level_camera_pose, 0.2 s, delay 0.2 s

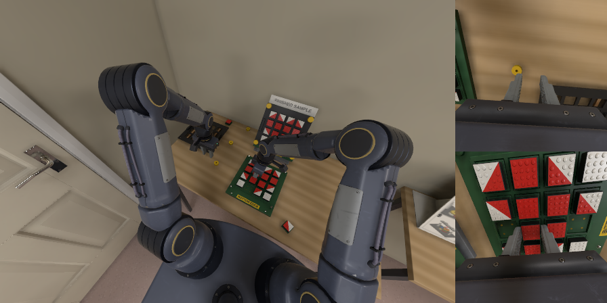R 144 692 388, -8 100 5, -49 0 -87, 34. L -97 638 465, 0 100 0, -87 0 49, 31. Base. Camera 1546, 0 80 60, 100 0 0
R536673347492600505451500413034 L476660366500600500413500549031 B500500500

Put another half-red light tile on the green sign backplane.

R536671347492600505451500413034 L488659355501600500416501554046
